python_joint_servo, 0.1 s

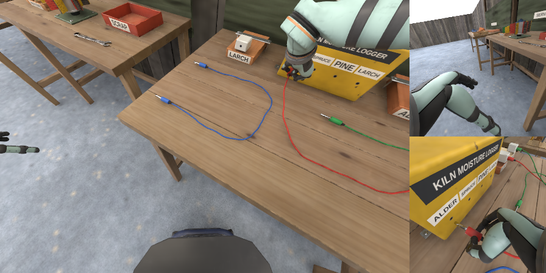R joints 125 65 -108 90 -128 100 -29, 667 -296 54, 61 6 -79, -41 -83 -37, 3, tips 16 27 90, 15 48 92, 6 37 53. L joints -65 86 74 144 62 -75 156, 427 431 51, 54 -21 -81, -39 -92 -3, 81, tips 13 10 103, 18 -89 104, 3 -89 105. Torso joints 100. Base. Camera 249 -2 357, 52 -2 -85, -3 -100 1
right.servo_j([2.185, 1.136, -1.878, 1.576, -2.237, 1.754, -0.514])
right.gripper.move(0.003)
right.move_thumb(0.016, 0.027, 0.090)
right.move_index(0.015, 0.048, 0.092)
right.move_middle(0.006, 0.037, 0.053)
left.servo_j([-1.132, 1.498, 1.295, 2.519, 1.078, -1.310, 2.730])
left.gripper.move(0.081)
left.move_thumb(0.013, 0.010, 0.103)
left.move_index(0.018, -0.089, 0.104)
left.move_middle(0.003, -0.089, 0.105)
torso.move(0.100)
base.move(0.000, 0.000, 0.000)

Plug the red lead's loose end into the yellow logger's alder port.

right.servo_j([2.186, 1.133, -1.879, 1.574, -2.237, 1.757, -0.512])
right.gripper.move(0.000)
right.move_thumb(0.017, 0.036, 0.086)
right.move_index(0.017, 0.039, 0.086)
left.servo_j([-1.132, 1.499, 1.294, 2.518, 1.077, -1.310, 2.731])
